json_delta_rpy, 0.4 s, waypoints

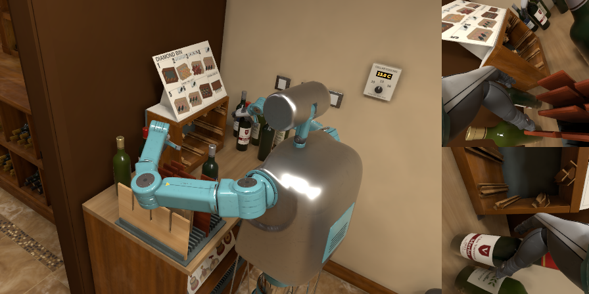R 637 -523 191, 20 -57 -80, 94 33 0, 95, tips 15 -9 124, 21 99 126, 4 102 126. L 602 103 254, 23 5 -97, -58 81 -10, 95, tips 15 8 124, 21 -102 125, 4 -102 126. Base. Camera -341 880 1053, 53 -67 -52, -74 -67 10

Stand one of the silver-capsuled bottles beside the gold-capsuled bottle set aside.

{"right": {"position": {"x": -13.9, "y": 28.6, "z": 34.4}, "rotation": {"roll": -0.5, "pitch": -0.5, "yaw": 0.0}, "grip": 0.99, "thumb": {"thumb_x": -0.1, "thumb_y": -0.3, "thumb_z": 0.8}, "index": {"index_x": 0.1, "index_y": 3.2, "index_z": -1.1}, "middle": {"middle_x": -0.1, "middle_y": 0.2, "middle_z": 0.0}}, "left": {"position": {"x": -57.5, "y": -61.6, "z": -3.2}, "rotation": {"roll": -17.8, "pitch": 21.7, "yaw": 3.8}, "thumb": {"thumb_x": 0.0, "thumb_y": 0.1, "thumb_z": 0.0}, "index": {"index_x": 0.0, "index_y": 0.0, "index_z": 0.1}, "middle": {"middle_x": -0.3, "middle_y": -0.4, "middle_z": -0.8}}}
